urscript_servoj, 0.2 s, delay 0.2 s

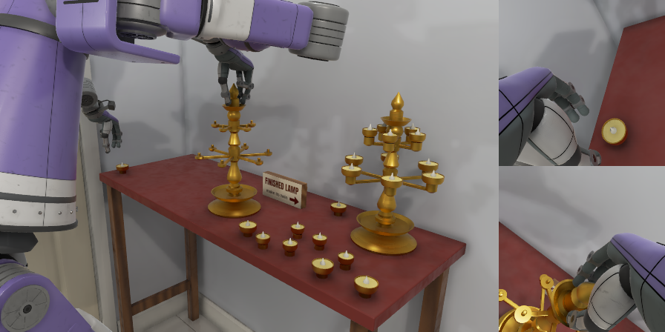R joints 102 38 -79 125 48 -100 90, 471 -83 296, 1 0 -100, 98 -19 1, 30, tips 14 24 124, 24 69 125, 5 68 125, -10 41 60. L joints 44 66 -41 95 31 -52 61, 506 426 99, 4 2 -100, -92 -40 -4, 46, tips 15 -16 125, 24 -78 125, 6 -77 125, -10 -40 66. Torso joints 465. Base. Camera -406 -649 431, 82 49 -29, 51 -86 1
servoj([1.7750, 0.6594, -1.3848, 2.1757, 0.8383, -1.7520, 1.5781]) # right
rq_move(176) # right
set_thumb([0.014, 0.024, 0.124]) # right
set_index([0.024, 0.069, 0.125]) # right
set_middle([0.005, 0.068, 0.125]) # right
set_ring([-0.010, 0.041, 0.060]) # right
servoj([0.7703, 1.1535, -0.7157, 1.6658, 0.5421, -0.9021, 1.0563]) # left
rq_move(133) # left
set_thumb([0.015, -0.016, 0.125]) # left
set_index([0.024, -0.078, 0.125]) # left
set_middle([0.006, -0.077, 0.125]) # left
set_ring([-0.010, -0.040, 0.066]) # left
set_torso([0.465])
set_base([0.000, 0.000, 0.0000])

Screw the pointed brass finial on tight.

servoj([1.7792, 0.8194, -1.3712, 2.1845, 0.9566, -1.3717, 1.0732]) # right
set_index([0.024, 0.068, 0.125]) # right
set_middle([0.006, 0.068, 0.125]) # right
set_ring([-0.010, 0.040, 0.066]) # right
servoj([0.7721, 1.1566, -0.7138, 1.6706, 0.5437, -0.9047, 1.0570]) # left
set_index([0.024, -0.078, 0.126]) # left
set_middle([0.006, -0.078, 0.125]) # left
set_ring([-0.010, -0.040, 0.065]) # left
set_torso([0.464])
set_base([0.000, 0.000, 0.0001])
